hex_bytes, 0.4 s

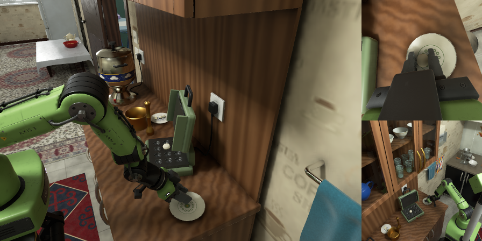R 4 641 564, 62 76 20, 31 0 -95, 28. Camera 682, -1 52 85, 100 2 0

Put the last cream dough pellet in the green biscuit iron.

9157FD640800800800B63
